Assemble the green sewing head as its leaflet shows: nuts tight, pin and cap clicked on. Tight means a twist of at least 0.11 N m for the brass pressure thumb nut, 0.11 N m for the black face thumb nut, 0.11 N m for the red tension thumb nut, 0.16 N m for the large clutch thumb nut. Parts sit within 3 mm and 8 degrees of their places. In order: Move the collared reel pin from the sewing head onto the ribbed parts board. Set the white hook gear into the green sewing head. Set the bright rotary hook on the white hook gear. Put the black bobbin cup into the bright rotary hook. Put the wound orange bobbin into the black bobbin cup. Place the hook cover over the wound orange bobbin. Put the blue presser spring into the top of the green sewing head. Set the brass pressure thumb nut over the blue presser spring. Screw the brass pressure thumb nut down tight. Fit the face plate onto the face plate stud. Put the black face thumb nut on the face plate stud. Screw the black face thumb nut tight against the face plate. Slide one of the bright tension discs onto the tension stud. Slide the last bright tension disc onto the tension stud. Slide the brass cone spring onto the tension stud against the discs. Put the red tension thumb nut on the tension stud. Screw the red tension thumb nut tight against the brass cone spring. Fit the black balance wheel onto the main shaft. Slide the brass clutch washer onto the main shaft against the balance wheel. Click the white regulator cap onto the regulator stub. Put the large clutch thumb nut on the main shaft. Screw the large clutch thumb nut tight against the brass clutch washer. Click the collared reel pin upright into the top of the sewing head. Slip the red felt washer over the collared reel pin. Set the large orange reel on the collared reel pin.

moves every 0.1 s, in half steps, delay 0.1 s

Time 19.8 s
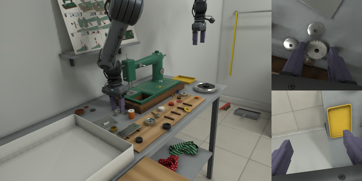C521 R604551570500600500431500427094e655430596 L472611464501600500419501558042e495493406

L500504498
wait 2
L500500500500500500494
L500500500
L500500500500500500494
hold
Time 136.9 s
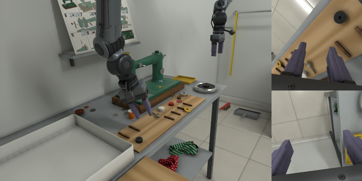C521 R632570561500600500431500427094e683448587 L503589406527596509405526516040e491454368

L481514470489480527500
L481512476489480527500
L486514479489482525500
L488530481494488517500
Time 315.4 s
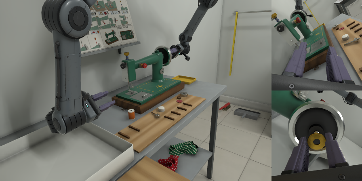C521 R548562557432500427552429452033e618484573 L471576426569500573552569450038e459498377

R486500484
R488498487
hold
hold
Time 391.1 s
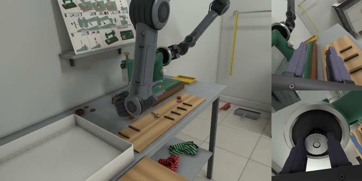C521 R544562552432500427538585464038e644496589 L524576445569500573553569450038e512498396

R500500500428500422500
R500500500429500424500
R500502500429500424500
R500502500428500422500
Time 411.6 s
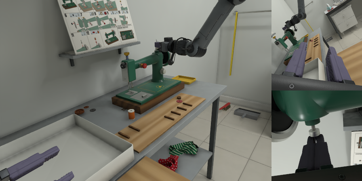C521 R531543539447500585415500447004e598483448 L467556312568500573553569450038e455478263

R500506500
R500504500498500498500
hold
hold
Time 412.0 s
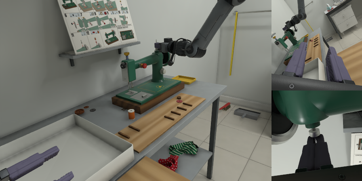C521 R530543539447501585415500447004e597484448 L467556312568500573553569450038e455478263

R500514500
R500524500
R500528500
R502534498498502498500
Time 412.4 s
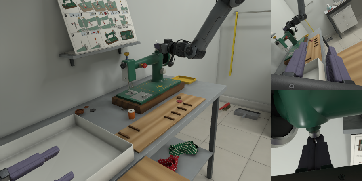C521 R530545540447499585415500447005e594485446 L467556312568500573553569450038e455478263

R502532496
R502526496
hold
hold
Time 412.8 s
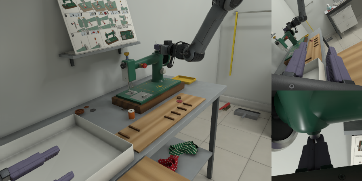C521 R530546540447497585415499447004e589488443 L467556313568500573553569450038e455478263

R502516498496500496500
R500506500498500498500
R500500500
R500496500500500500500
hold
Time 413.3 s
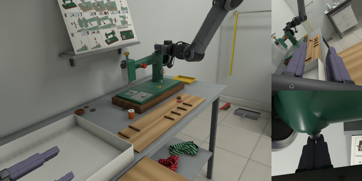C521 R530546540448497585415500448004e590487444 L467556312568500573553569450038e455478263

R500494500
hold
hold
R500496500
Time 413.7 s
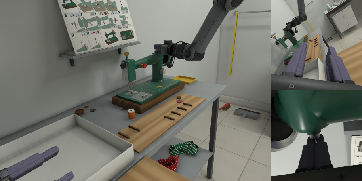C521 R530546540447498585415500447004e590487444 L467556312568500573553569450038e455478263

R500498500500500502514
R500500500
hold
hold
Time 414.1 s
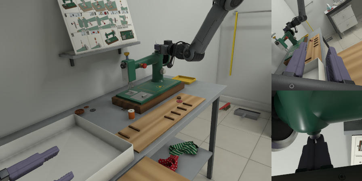C521 R530546540447497585415499447004e589488444 L467556312568500573553569450038e455478263

hold
hold
R504500496
R517502474
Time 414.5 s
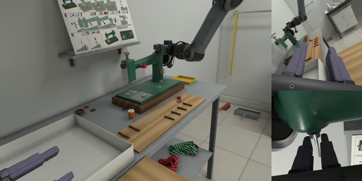C521 R530546540447497585415499447018e590488444 L467556312568500573553569450038e455478263

R531504452500500498528e561488507
R530506448501498488500e564478515
R523508457502494480500
R516510466501490472500
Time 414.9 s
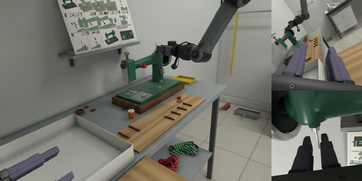C521 R536547530447500585416504447025e603483446 L467556312568500573553569450038e455478263

R512514468500488466500
R513514470500486466500
R510514469500484466500
R510514469502482466500
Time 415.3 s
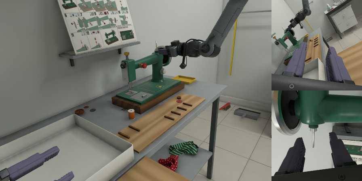C521 R538549524441512580423522440046e612477450 L467556312568500573553569450038e455478263

R513514470502482468500
R513514470502482468500
R510514469502480468500
R510514469503478470500
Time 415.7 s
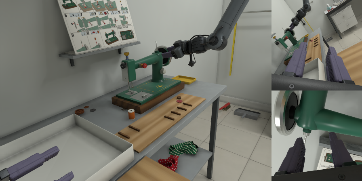C521 R542553516436529571443543431046e620466455 L467556312568500573553569450038e455478263

R512516468503478470500
R513516470503478470500
R511516471503476471500
R510518469503474473500
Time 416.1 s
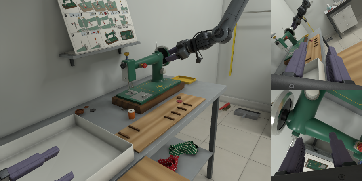C521 R544556509433543561467556424046e624459458 L467556312568500573553569450038e455478263

R511518471503474473500
R509518473503474473500
R509518473503474473500
R509520473503472475500
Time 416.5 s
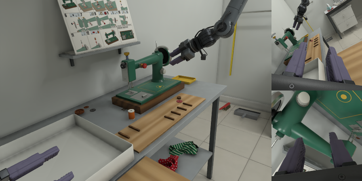C521 R546560503432555548495562422046e626454460 L467556312568500573553569450038e455478263

R507522473503470477500
R507522475505472475500
R507524475505476471500
R507526477507478471500e489488511
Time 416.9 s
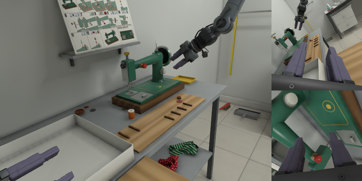C521 R548565497435567536524563426046e626451461 L467556312568500573553569450038e455478263

R506526479507478471500
R506528479505478471500
R506528479505478471500
R506528481505476471500
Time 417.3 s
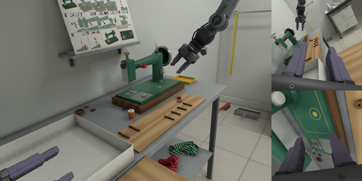C521 R550571492446579530549558435046e623450463 L467556312568500573553569450038e455478263

R506530481503474471500
R504530483503474471500
R502532482503474471500
R502532484501474474500
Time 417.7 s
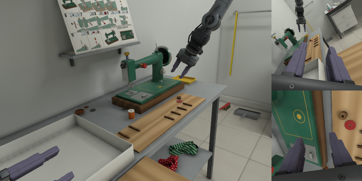C521 R551578488459588523572547449046e618452465 L467556312568500573553569450038e455478263

R502532484499474474500
R504532483497474474500
R502530484497472476500
R502532484495470476500
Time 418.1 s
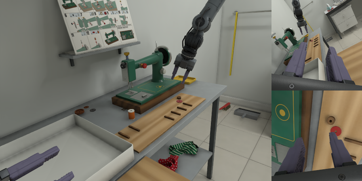C521 R552585484473595515589530466046e610455467 L467556312568500573553569450038e455478263

R502532484495472476500
R502530484495472476500
R502528486494472479500
R501520490492476483500
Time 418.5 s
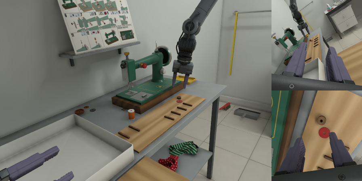C521 R552592480488599507598513486046e599460467 L467556312568500573553569450038e455478263

R503512494494482487500
R504508496495484489500
R501512494495486489500
R499532494497492492500e461522492
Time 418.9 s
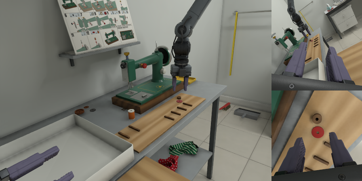C521 R553595479498600501600502501046e591462467 L467556312568500573553569450038e455478263

R499550492e462534482
R499538492
hold
hold
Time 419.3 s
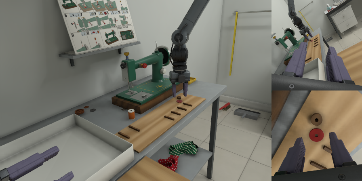C521 R552603477500600500600500503046e586467464 L467556312568500573553569450038e455478263

hold
R500514500500498500500
R500528500
R500530498
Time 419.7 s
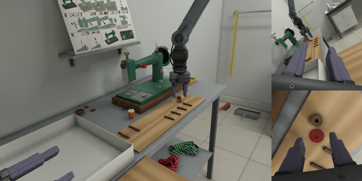C521 R553604478500600500600500503046e585468463 L467556312568500573553569450038e455478263

R500524500
R500516500
R500508500
R500504500
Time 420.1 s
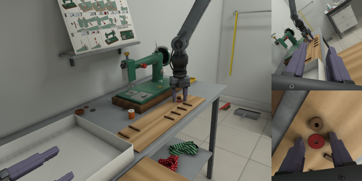C521 R552610478500600500600500504046e582473460 L467556312568500573553569450038e455478263

hold
hold
R500500500500500500496
R500500500
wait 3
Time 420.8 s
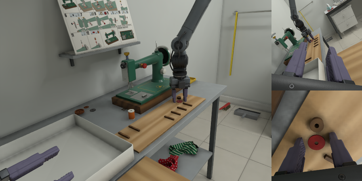C521 R552610478500600500600500504046e582473460 L467556312568500573553569450038e455478263

R500500500500500500496
hold
R500500500500500500496
hold
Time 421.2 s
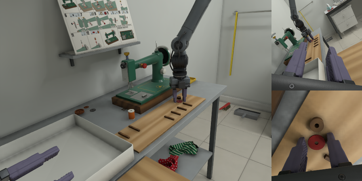C521 R552610478500600500600500504034e582473460 L467556312568500573553569450038e455478263

R500500500500500500496
hold
R500500500500500500496
hold
R500500500500500500496
R500496500
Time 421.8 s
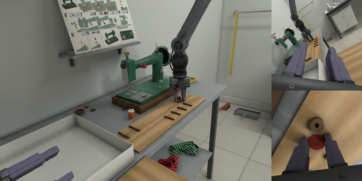C521 R552610478500600500600500504031e582473460 L467556312568500573553569450038e455478263

R500476500
R500454500
R500436502
R500430502
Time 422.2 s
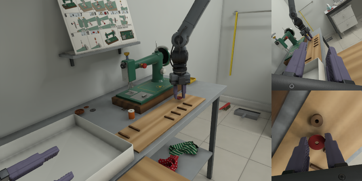C521 R552601478500600500600500504031e588466465 L467556312568500573553569450038e455478263

R500432500
R500442500
R500466500
hold
